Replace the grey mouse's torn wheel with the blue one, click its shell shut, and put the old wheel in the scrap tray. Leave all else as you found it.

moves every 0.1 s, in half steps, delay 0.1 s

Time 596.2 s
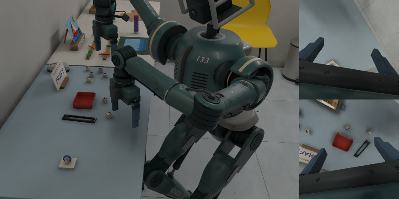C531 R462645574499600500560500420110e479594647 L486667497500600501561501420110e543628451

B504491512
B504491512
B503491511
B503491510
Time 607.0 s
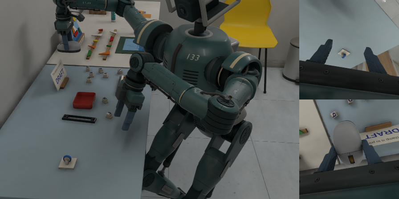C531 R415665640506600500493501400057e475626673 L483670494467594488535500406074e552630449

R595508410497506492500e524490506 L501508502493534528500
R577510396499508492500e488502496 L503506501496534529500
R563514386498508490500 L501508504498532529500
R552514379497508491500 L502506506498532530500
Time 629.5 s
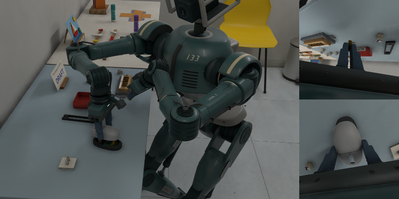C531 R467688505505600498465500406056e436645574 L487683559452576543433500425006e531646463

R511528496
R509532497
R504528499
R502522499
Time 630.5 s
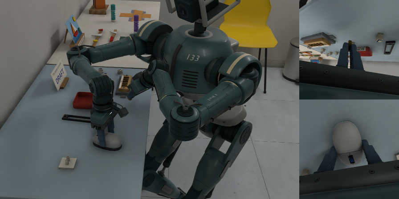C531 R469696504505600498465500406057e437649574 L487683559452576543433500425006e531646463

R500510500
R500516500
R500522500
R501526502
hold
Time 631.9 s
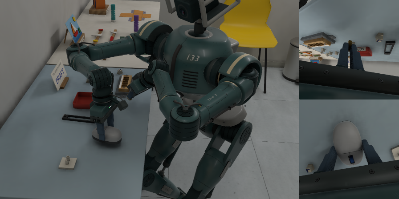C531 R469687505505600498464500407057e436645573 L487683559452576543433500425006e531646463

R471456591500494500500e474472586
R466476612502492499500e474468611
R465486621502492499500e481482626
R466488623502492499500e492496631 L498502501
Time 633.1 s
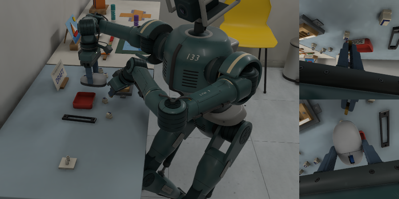C531 R448671576505600498480499402057e445638649 L465684565452577543433500426006e522646474

R464488624500492500500 L406500528
R464488624500494500500 L417500523
R461488622500494500500 L438500518
R455490618500492500500e586474544 L458500513
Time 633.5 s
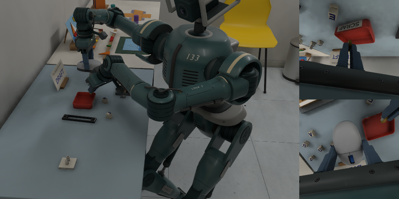C531 R440669603505600498485499401057e466638669 L444684571452577543433500426006e514645487

R448490614502492499500e575452532 L479500506
R437490610502494499500e555438516
R420492597501494502500e523434498 L500500500
R403494584501494502500e486446484
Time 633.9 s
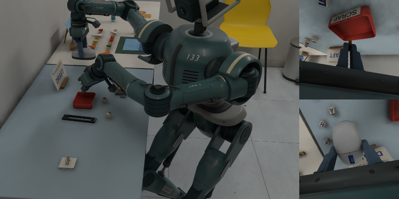C531 R430666628506600499491499400057e481630676 L439684573452576543433500425006e512646492

R388498568501496502500
R383506553501496502500
R396524542
R418544532503498501500
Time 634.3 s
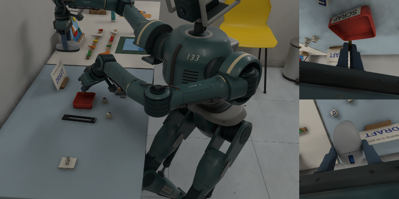C531 R405666645506600499495499400057e469627669 L439684573452576543433500425006e512646492

R447562519
R470576506
R487580500
R496578499
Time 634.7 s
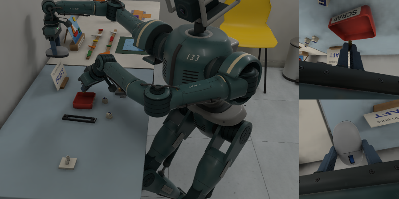C531 R395677649506600500496500400057e464629667 L439684573452576543433500425006e512646492

R500564500498500501500
R501548497
R501526497
hold
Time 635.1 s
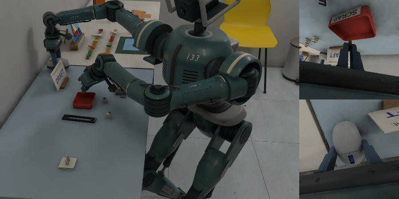C531 R395691649505600499496500400057e464630667 L439684573452576543433500425006e512646492

hold
hold
R500504500 L502514495
R500508500 L503530490
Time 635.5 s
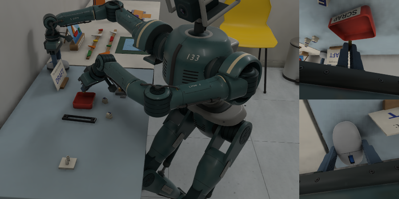C531 R395693649505600499496500400057e464630667 L439684573452576543433500425006e512646492

R500510500 L502540493
R500510500 L501544497
R500510500 L499536498
R500510500 L499524498
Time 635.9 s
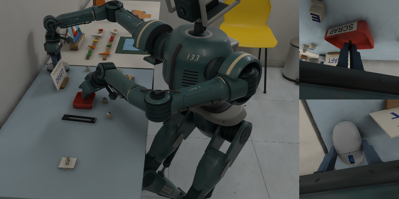C531 R395695649505600499496500400057e464630667 L439693572452576543433500425006e513650491

L500510500
hold
hold
L500500500
R500502500500500500517 L500500500500500500522
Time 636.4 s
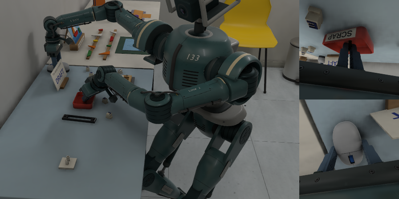C531 R395696649505600500496500400057e464630667 L439695572452576543433500425006e513651491

hold
R500502500
hold
R500496500 L500498500
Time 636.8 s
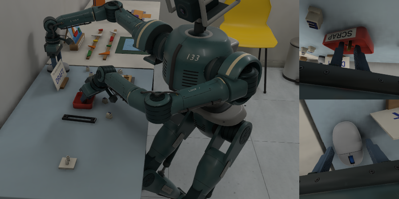C531 R395696649505600500496500400074e464630667 L439695572452576543433500425028e513651491

R500482500 L500484500
R500464500 L502464499
R501440502 L509444497
R503420501e503502503 L523436494
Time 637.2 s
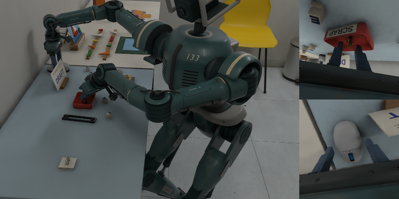C531 R395692649505600500496500400074e464630667 L439691572452576543433500425028e513649490

R513410500 L552442485
R527414499 L581456477
R554436497 L592468473e533488439
R573462497 L587478475
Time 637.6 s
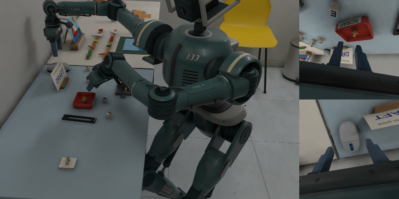C531 R398674649505600500496500400074e467628668 L450679569451576543433500425028e516642482

R568482499 L568486482
R548492498 L545492488
R525500498 L521498494
hold
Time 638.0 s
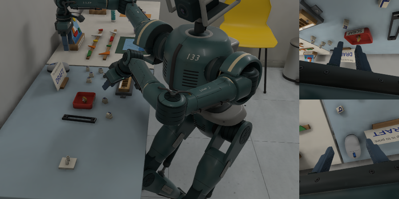C531 R411668648505600500496500400074e478623673 L465675565451576543433499425028e522641473

hold
R500500500 L500500500
hold
hold
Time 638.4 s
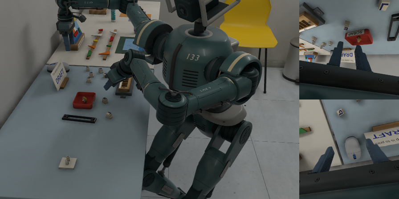C531 R412669648505600499496500400074e479622674 L466675564452576543433500425028e522641473

hold
hold
hold
hold
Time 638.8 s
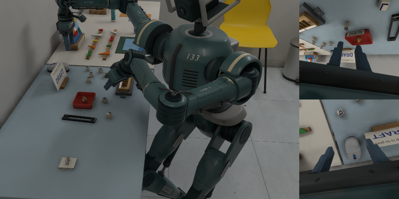C531 R412668648505600499496500400074e479622674 L466675564452576543433500425028e522641473

hold
hold
hold
hold
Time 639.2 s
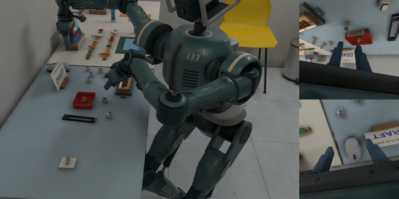C531 R412668648505600499496500400074e479622674 L466675564452576543433500425028e522641473

done
